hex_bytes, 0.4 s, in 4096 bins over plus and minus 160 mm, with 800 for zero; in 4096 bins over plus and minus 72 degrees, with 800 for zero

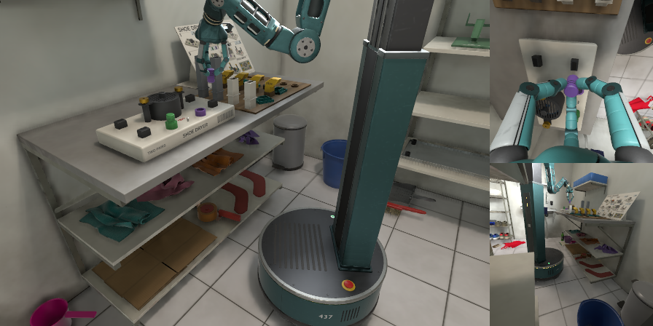R -116 224 990, -11 99 8, 45 12 -89, 19, tips 0 -17 151, 15 9 152, -16 9 151. Base. Camera 1199, -1 50 86, 100 2 0

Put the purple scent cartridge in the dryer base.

565A27A107FA7F479BF93800800800800800800800800800800800800
